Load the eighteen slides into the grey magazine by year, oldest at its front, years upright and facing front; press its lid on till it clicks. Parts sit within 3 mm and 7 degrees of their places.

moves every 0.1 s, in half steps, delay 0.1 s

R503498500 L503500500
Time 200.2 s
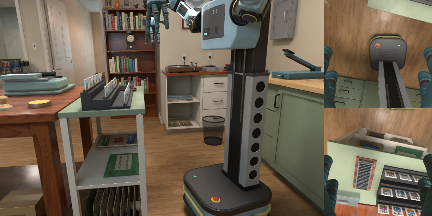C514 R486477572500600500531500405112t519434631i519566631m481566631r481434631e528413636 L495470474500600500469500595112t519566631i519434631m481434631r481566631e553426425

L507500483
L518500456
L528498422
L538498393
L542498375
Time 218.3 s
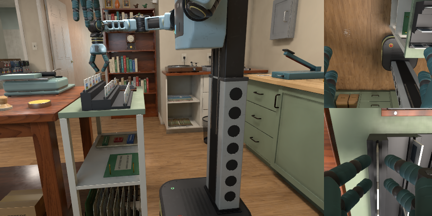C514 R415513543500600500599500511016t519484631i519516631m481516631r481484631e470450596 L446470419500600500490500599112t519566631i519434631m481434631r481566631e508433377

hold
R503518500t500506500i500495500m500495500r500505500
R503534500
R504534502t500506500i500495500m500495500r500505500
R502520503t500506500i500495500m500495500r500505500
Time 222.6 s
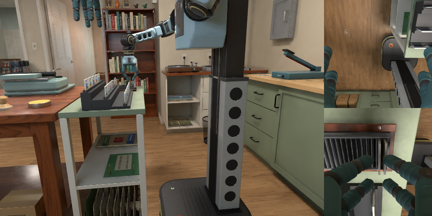C514 R451528572502600499599499512015t519485631i519517631m481516631r481485631e508455621 L446469419500600500490500599112t519566631i519434631m481434631r481566631e507433377

R492478376
R490478370
R490480370500502500500
R490480370
R492482369498502501500
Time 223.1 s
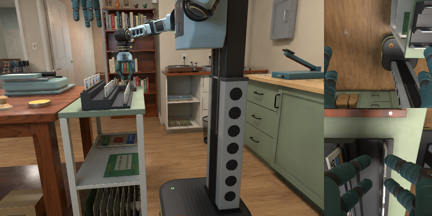C514 R449524544502600500599498512016t519484631i519516631m481516631r481484631e487454611 L446470419500600500490500599112t519566631i519434631m481434631r481566631e507433377

R492482369e407494409
R492482369e414492402
R490482370498500501500e424492395
R490482370
R490480370
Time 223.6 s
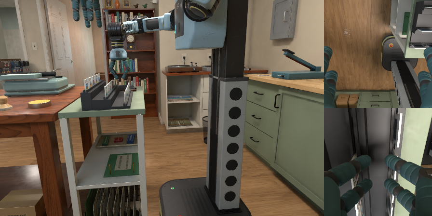C514 R446520515501600500599499511016t519484631i519516631m481516631r481484631e466452591 L446470419500600500490500599112t519566631i519434631m481434631r481566631e508433377

R492480369
R491482372
R491482372500502503500
R490484370
R490490370
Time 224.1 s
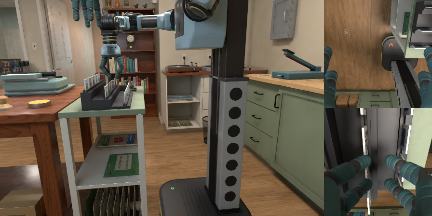C514 R444516486501600501599499511016t519484631i519516631m481516631r481484631e456452564 L446470419500600500490500599112t519566631i519434631m481434631r481566631e508433377

R490500378497500502500
R492520405
R494534439
R497530471
hold
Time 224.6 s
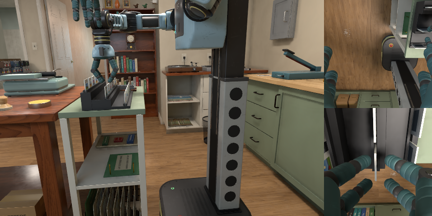C514 R443519464501600501599499511016t519484631i519516631m481516631r481484631e457454539 L446470419500600500490500599112t519566631i519434631m481434631r481566631e508433377

R500504500
hold
hold
hold
hold
hold
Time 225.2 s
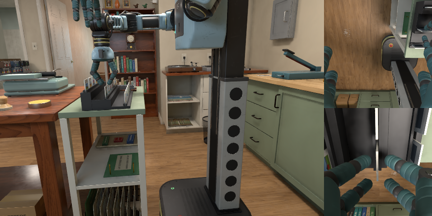C514 R442520463500600500599500510016t519484631i519516631m481516631r481484631e458456538 L446470419500600500490500599112t519566631i519434631m481434631r481566631e508433377

R501498504
hold
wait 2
R501518502t500504500i500496500m500495500r500504500
R501534502
R501534502t500504500i500495500m500495500r500504500
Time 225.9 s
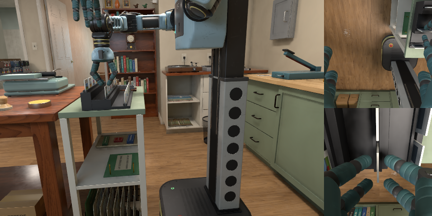C514 R442522463500600500599500510013t519486631i519515631m481515631r481486631e458456538 L446470419500600500490500599112t519566631i519434631m481434631r481566631e508433377

R501520502t500504500i500495500m500495500r500504500
R502508503t500504500i500496500m500495500r500504500
R502496503t500504500i500495500m500495500r500504500
R502470503t500504500i500495500m500495500r500504500
R501440504t500502500i500498500m500499500r500499500
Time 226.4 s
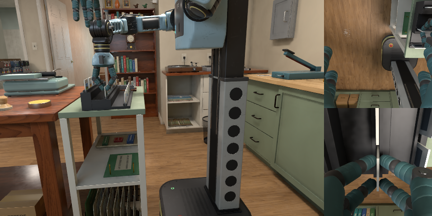C514 R442525463500600500599500511001t519491631i519509631m481508631r481491631e458458537 L446470419500600500490500599112t519566631i519434631m481434631r481566631e508433377

R502412513t500508496i500487494m500486493r500513494
R503398529t500516490i500474484m500474483r500526484
R506410561t500523486i500466475m500466475r500535476
R509436594t500521487r500533476
R510470620i500468476m500468476
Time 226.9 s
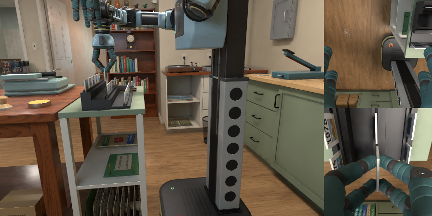C514 R442507470500600500599500510000t519494630i519506630m481506630r481493630e457450543 L446470419500600500490500599112t519566631i519434631m481434631r481566631e508433377

R511498631r500532477
R514516635
R514522635e526502624
R514524635
R514524635
